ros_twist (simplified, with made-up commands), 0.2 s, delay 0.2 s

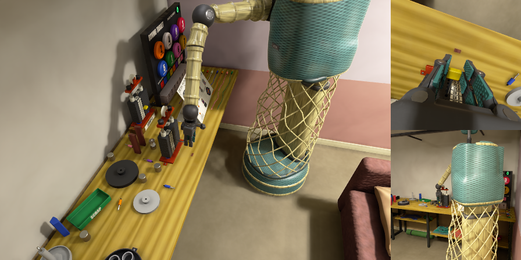R 803 75 119, 8 -7 -99, 68 73 0, 31. Base. Camera 1154 1056 1194, -27 -67 -69, -90 43 -7

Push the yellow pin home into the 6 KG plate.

twist: {linear: {x: 0.024, y: -0.019, z: 0.000}, angular: {x: 0.00, y: 0.00, z: 0.00}}
gripper: {position: 0.000}
cmd_vel: {linear: {x: 0.000, y: 0.000}, angular: {z: 0.00}}
